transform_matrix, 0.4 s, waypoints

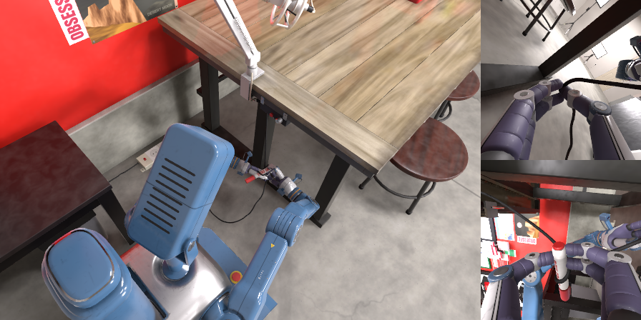R 615 121 385, 4 99 11, 15 10 -98, 11, tips 0 -15 129, 12 12 130, -12 13 131. L 665 159 210, 40 -90 -20, -53 -40 75, 0, tips 0 8 146, 12 -5 147, -12 -2 145. Camera -26 -311 1491, 43 40 -81, 71 -70 3
right matrix: 0.987 0.154 0.041 0.615 -0.057 0.100 0.993 0.121 0.149 -0.983 0.107 0.385; gripper: 0.011; thumb: 0.000 -0.015 0.129; index: 0.012 0.012 0.130; middle: -0.012 0.013 0.131
left matrix: 0.748 -0.532 0.397 0.665 0.192 -0.400 -0.896 0.159 0.636 0.746 -0.197 0.210; gripper: 0.000; thumb: 0.000 0.008 0.146; index: 0.012 -0.005 0.147; middle: -0.012 -0.002 0.145

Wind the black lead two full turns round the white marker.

right matrix: 0.983 0.160 0.092 0.618 -0.116 0.146 0.982 0.119 0.144 -0.976 0.162 0.382; gripper: 0.000; thumb: 0.000 0.005 0.115; index: 0.012 -0.005 0.120; middle: -0.012 -0.005 0.120
left matrix: 0.704 -0.539 0.463 0.645 0.264 -0.406 -0.875 0.091 0.660 0.738 -0.144 0.195; thumb: 0.000 -0.032 0.115; index: 0.012 0.027 0.126; middle: -0.012 0.025 0.126
